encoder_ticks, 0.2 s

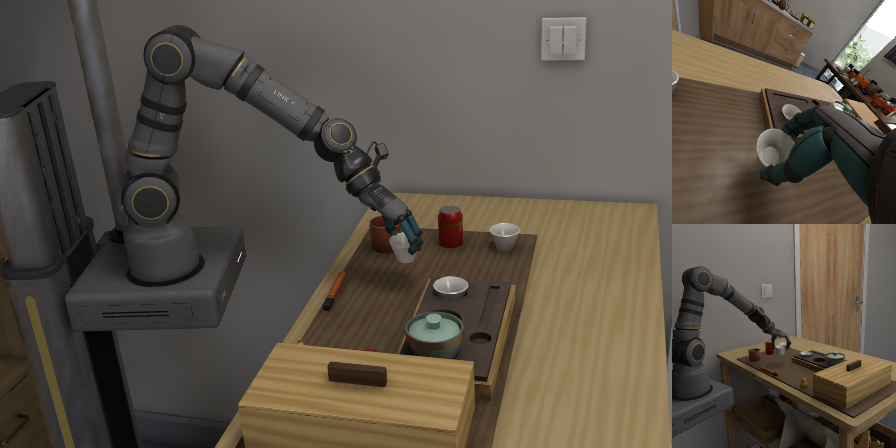R joints -15 11 -17 117 -44 24 92, 522 -54 94, 21 16 -96, 61 -79 0, 48, tips 12 7 104, 18 69 105, 4 67 105. Torso joints 515. Base. Camera 576 -1406 767, -12 90 -42, 99 9 -8
1882,2179,1852,3378,1549,2316,3099,48,12,7,104,18,69,105,4,67,105,515,0,0,2048

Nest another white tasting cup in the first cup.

2003,2260,1888,3235,1695,2332,2917,34,13,20,103,17,59,104,4,62,104,515,0,0,2048
